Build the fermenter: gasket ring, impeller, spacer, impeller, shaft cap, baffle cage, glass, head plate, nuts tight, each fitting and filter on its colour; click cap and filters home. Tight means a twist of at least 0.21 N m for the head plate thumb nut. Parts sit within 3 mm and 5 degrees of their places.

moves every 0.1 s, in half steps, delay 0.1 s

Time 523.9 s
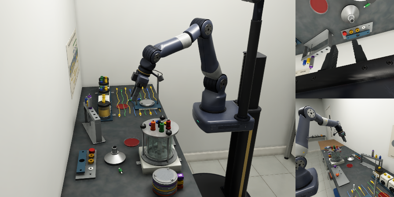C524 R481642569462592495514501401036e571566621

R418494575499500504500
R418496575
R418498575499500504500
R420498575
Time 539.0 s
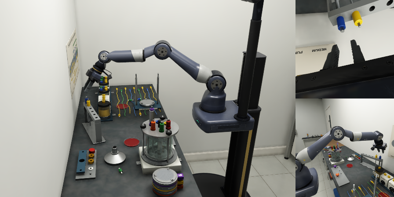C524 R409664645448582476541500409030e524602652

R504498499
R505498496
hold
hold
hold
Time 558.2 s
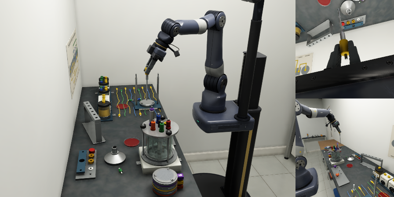C524 R501611570453588491520501402018e590558635

R587522440500494500500
R580534444
R563556455499496498500
R544572470499494498500
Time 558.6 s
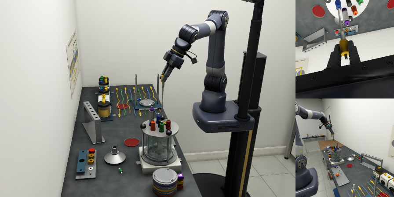C524 R519617557453588490524501403018e594557634

R523566486
R508546497
R501522502
R501506504
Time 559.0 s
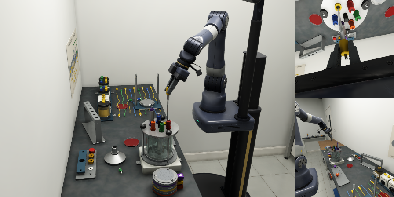C524 R523629554454588488526501403018e594558632

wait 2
R499498503
hold
R497500503
hold
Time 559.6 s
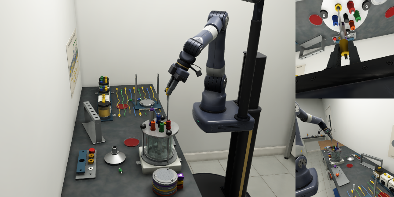C524 R523630554454588488526501403018e594558632

hold
R499498504
hold
hold
R500510500
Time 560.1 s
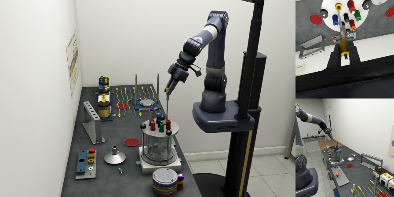C524 R523630554454588488526501403018e594558632

R497520499
R498528501
R501532502
R501550502499500503500
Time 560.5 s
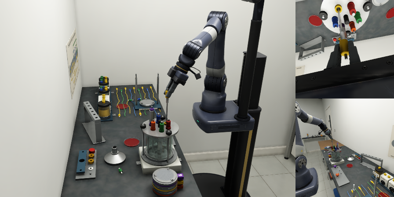C524 R523634554454588488526501403018e593558631

R501570504
R501584504
R503586501
R503584501
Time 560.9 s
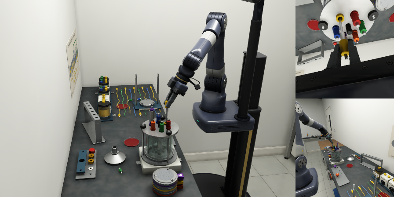C524 R523648554453587488526501403018e590559626

R501578504
R501556504
R501532504500500500500
R501512504
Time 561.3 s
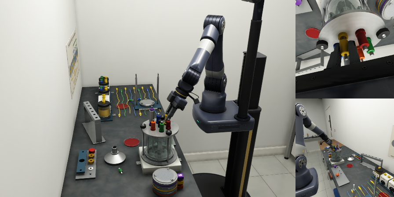C524 R523664554452587488526501403019e586562619

hold
hold
R503500503500500500512
hold
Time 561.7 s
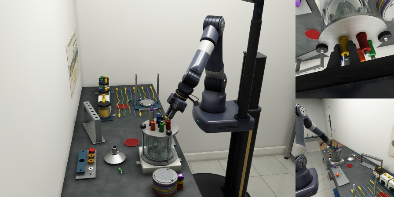C524 R523666554452587488526501403018e586562619

hold
hold
R499498503
hold
